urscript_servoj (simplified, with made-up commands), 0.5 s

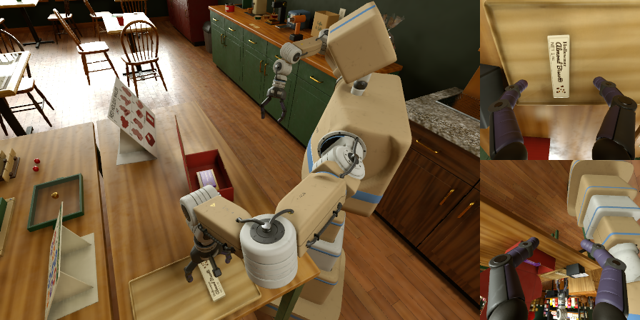R joints 120 62 -119 121 -58 22 -26, 334 -261 175, 0 43 -90, -100 0 0, 66, tips 0 -42 146, 0 41 146. L joints 118 76 -131 110 -73 1 -8, 293 483 74, 0 0 -100, 64 77 0, 106, tips 0 62 146, 0 -61 147. Torso joints 501. Base. Camera 89 780 825, 27 -70 -66, -93 -38 2
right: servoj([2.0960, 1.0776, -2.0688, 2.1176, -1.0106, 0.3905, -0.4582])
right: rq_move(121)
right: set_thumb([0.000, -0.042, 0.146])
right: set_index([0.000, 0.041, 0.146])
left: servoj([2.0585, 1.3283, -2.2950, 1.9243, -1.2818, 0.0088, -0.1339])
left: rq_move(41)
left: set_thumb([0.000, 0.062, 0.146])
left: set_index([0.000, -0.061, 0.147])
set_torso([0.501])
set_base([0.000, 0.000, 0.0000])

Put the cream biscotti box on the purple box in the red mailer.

right: set_thumb([0.000, -0.041, 0.146])
left: servoj([2.0308, 1.3219, -2.3002, 1.9160, -1.2522, -0.0027, -0.1362])
left: rq_move(105)
left: set_thumb([0.000, 0.047, 0.146])
left: set_index([0.000, -0.044, 0.147])
set_base([0.000, 0.000, -0.0003])
